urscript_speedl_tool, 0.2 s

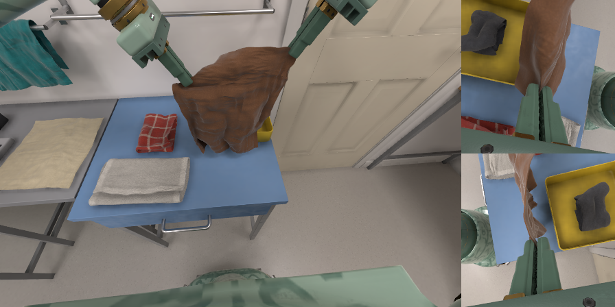R 122 157 350, -47 88 -3, -8 -1 100, 2. L -93 208 335, 48 88 5, 10 0 -100, 2. Base. Head -5 55. Camera 1282, 0 82 57, 100 0 0

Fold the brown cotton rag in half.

speedl(in_tool([-0.041, -0.014, 0.075, 0.00, 0.00, 0.00]), a=5) # right
rq_move(252) # right
speedl(in_tool([-0.040, 0.010, 0.076, 0.00, 0.00, 0.00]), a=5) # left
rq_move(254) # left
set_base([0.000, 0.000, 0.00])
set_head([0.00, 0.00])
